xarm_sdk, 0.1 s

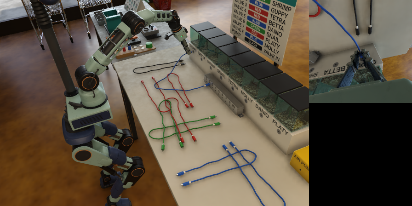R 704 246 101, 38 0 -93, -2 100 0, 13. Base. Camera 72 -1158 929, 19 75 -63, 94 -33 -10
arm.set_servo_cartesian([703.5, 246.0, 100.9, -179.8, 22.3, -179.0])
arm.set_gripper_position(83)
base.move(0.0, 0.0, 0.0)

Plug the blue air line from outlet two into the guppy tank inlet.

arm.set_servo_cartesian([709.3, 246.6, 100.9, -179.8, 22.4, -179.1])
arm.set_gripper_position(0)
